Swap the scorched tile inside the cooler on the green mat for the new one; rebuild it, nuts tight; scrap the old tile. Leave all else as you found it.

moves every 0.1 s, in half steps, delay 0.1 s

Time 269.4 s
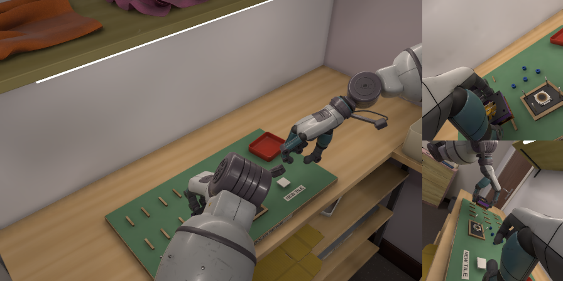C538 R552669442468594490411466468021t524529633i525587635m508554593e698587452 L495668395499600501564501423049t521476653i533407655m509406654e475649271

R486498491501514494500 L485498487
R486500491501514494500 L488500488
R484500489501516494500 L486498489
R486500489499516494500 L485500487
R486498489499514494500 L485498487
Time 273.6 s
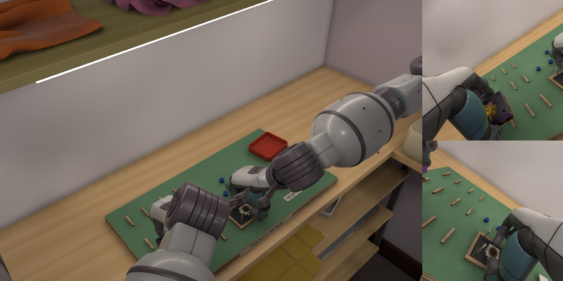C538 R518685417498600503435497576013t524534633i526581635m508554593e635615455 L478668379499600501564501423049t521476653i533407655m509406654e470636246

Rt500502500i501495500
Rt500503500i500500499
Rt500504500i500500499
Rt500500499i500498499
Rt501501499i501495499m500500497
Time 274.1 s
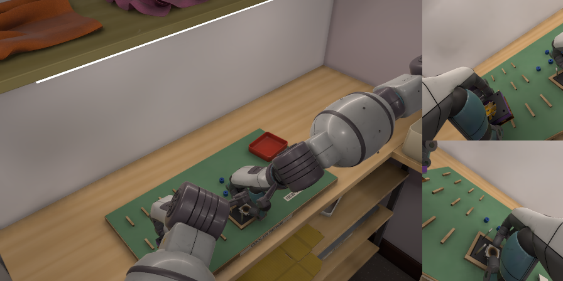C538 R518685417498600502435497576010t524537633i526579635m508554593e635615455 L478668379499600501564501423049t521476653i533407655m509407654e470636246

Rm500499496 L500498500
Ri501495498
Rt500502499m500500496
Rm500500496
Rm500500496
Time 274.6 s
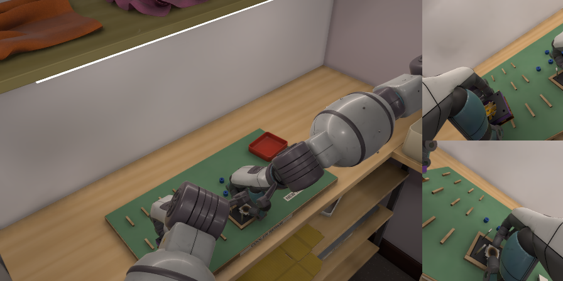C538 R518685417498600502435497576010t524536633i526578636m509554587e635615455 L478668379499600501564501423049t521476653i533407655m509407654e470636247

Rm500500496
hold
R500492500
R500480500m500501498
R500462500
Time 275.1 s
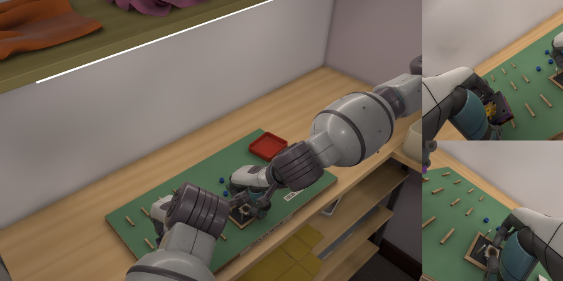C538 R518684417498600502435497576010t524536633i526578636m509554583e635614455 L478668379499600501564501423049t521476653i533407655m509407654e470636246

R500448500e498472509
R502444502e498468511
R503450507e502470510
R508470521e516480509
R516482538e530482508
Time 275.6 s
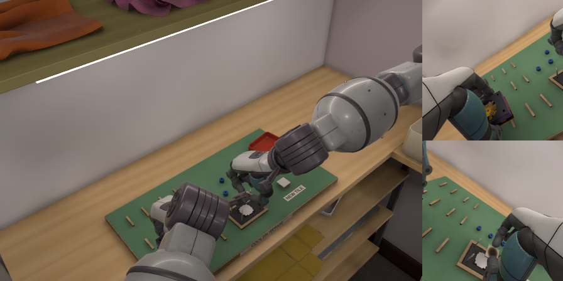C538 R519672418498600503435497576010t524536633i526578636m509555581e636609457 L478668378499600501564501423049t521476653i533407655m509407654e470636246

R526496560e553480510
R533498577e567478509
R537498585e571476507
R536502579500502500500e564480504
R526506562e547488501
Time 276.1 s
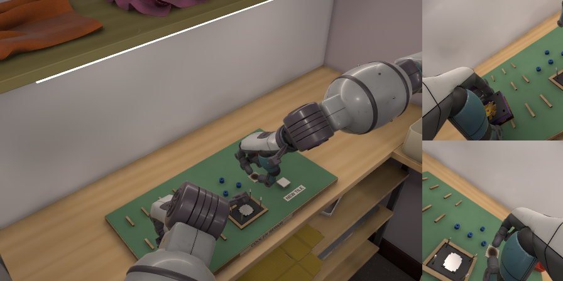C538 R526671435498600503435497576010t524536633i526578636m509555581e648603460 L478668379499600501564501423049t521476653i533407655m509407654e470636246

R516514542e533494500
R508532521
R504548509
R502562502
R502564500e497528493
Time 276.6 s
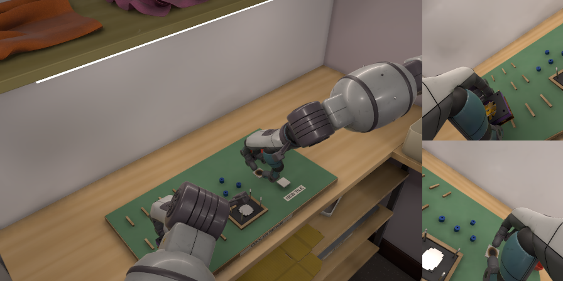C538 R529678442498600503435497576010t524536633i526578636m509555581e655604459 L478668378499600501564501423049t521476653i533407655m509407654e470636246

R502552500
R500534500
R500516500
hold
hold
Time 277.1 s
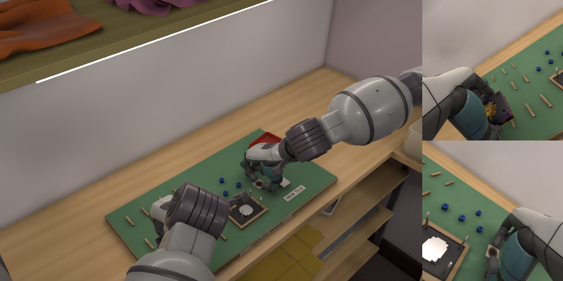C538 R529688443498600503435497576010t524536633i526578636m509555581e655609458 L478668379499600501564501423049t521476653i533407655m509407654e470636247

Ri500497499
Rt500501500i500499500
Rt500499500i500501500
hold
Rt500498500i500502500
Rt500497500i499505500m500500503
Rt500495500i499506500
